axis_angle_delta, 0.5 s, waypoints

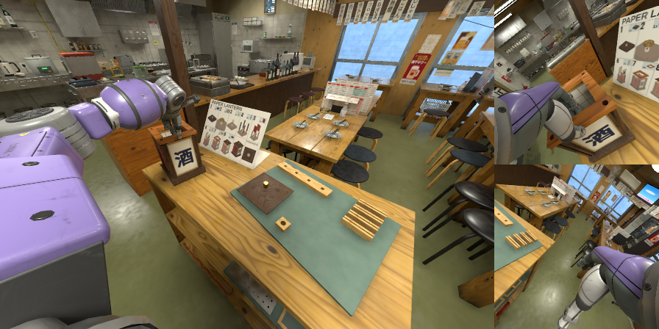R 421 -361 354, 0 0 -100, 100 0 0, 96, tips 15 -12 123, 21 106 124, 4 106 125, -13 107 122. L 423 685 237, 1 4 -100, -17 -98 -4, 22, tips 15 -28 124, 22 -65 125, 6 -65 125, -10 -43 56. Base. Head 40 37. Camera 132 56 555, 61 51 -60, 65 -76 0

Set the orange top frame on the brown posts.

right position: 0.0 0.0 0.0; thumb: 0.0 0.0 0.0
left position: 0.0 0.0 -0.9; rotation: 0.79 0.10 0.61 0.1; gripper: 0.7; thumb: 0.3 -2.9 -1.1; index: -0.2 1.7 -0.6; middle: -0.1 1.5 -0.7; ring: 0.0 0.0 0.0
base: 0.0 0.0 0.0
head: 0.1 -0.1
